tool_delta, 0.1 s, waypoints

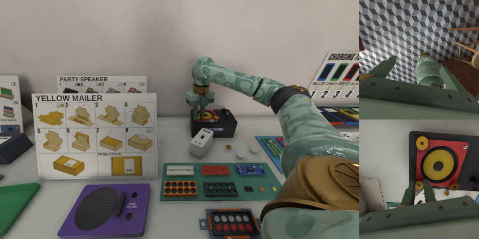R 86 329 513, 0 100 1, 95 0 31, 21. L -425 305 -338, 0 100 1, 20 -1 98, 110. Base. Head -44 34. Camera 1262, 0 56 83, 100 0 0

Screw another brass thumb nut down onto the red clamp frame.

R500500499501500513510 L500501500 B500500500 E503501
